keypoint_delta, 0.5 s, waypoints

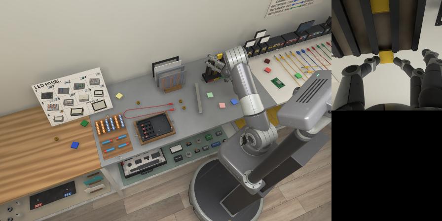R 381 1118 1162, -37 -5 93, -92 -15 -37, 35, tips 0 -30 176, 30 100 173, 0 29 178, -30 100 173. Base. Camera 1334, 0 84 54, 100 0 0

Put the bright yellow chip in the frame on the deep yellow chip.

R500504500505500501495499497t500497500i500500500m500503500r500500500 B500500500
